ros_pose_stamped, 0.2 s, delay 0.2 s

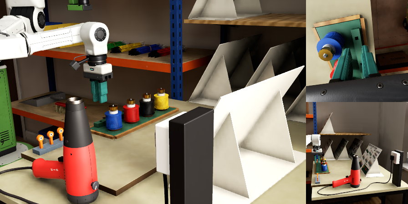R 706 -4 126, 0 1 -100, -100 1 0, 22. Base. Camera 1650 -905 484, -59 75 -28, 79 61 -3
pose: {position: {x: 0.7059, y: -0.0042, z: 0.1259}, orientation: {x: -0.705, y: 0.709, z: 0.004, w: 0.004}}
gripper: {position: 0.0218}
base: {forward: 0.0000, left: 0.0000, turn_left: 0.000}

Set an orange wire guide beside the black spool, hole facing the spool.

pose: {position: {x: 0.7063, y: -0.1068, z: 0.1255}, orientation: {x: -0.705, y: 0.709, z: 0.000, w: 0.000}}
